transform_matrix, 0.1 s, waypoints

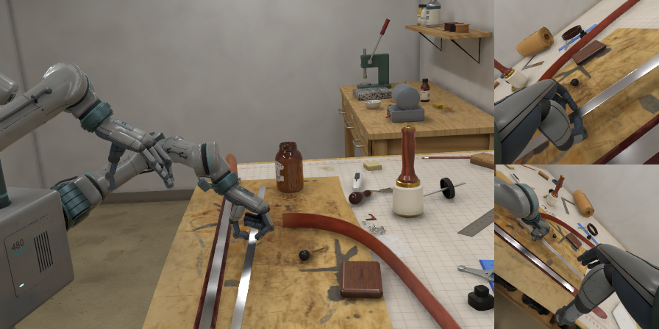R 433 0 264, 0 0 -100, 93 36 0, 93, tips 15 -10 122, 21 103 119, 4 105 123, -13 105 119, -28 101 98. L 566 231 44, 1 -15 -99, -98 -21 2, 0, tips 17 -31 104, 19 -59 104, 7 -33 76, -8 -30 69, -17 -31 61. Camera 996 -878 581, -35 89 -28, 94 34 -8
right matrix: -0.361 0.933 -0.001 0.433 0.933 0.361 0.001 0.000 0.001 0.000 -1.000 0.264; gripper: 0.093; thumb: 0.015 -0.010 0.122; index: 0.021 0.103 0.119; middle: 0.004 0.105 0.123; ring: -0.013 0.105 0.119; little: -0.028 0.101 0.098
left matrix: 0.210 -0.978 0.010 0.566 -0.967 -0.209 -0.146 0.231 0.145 0.021 -0.989 0.044; gripper: 0.000; thumb: 0.017 -0.031 0.104; index: 0.019 -0.059 0.104; middle: 0.007 -0.033 0.076; ring: -0.008 -0.030 0.069; little: -0.017 -0.031 0.061

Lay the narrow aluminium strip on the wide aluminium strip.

right matrix: -0.360 0.933 0.000 0.433 0.933 0.360 0.000 0.000 0.000 0.000 -1.000 0.264
left matrix: 0.201 -0.980 0.004 0.530 -0.969 -0.200 -0.145 0.248 0.143 0.025 -0.989 0.040; thumb: 0.017 -0.032 0.103; index: 0.020 -0.055 0.102; middle: 0.007 -0.034 0.078; ring: -0.008 -0.030 0.068; little: -0.017 -0.031 0.062
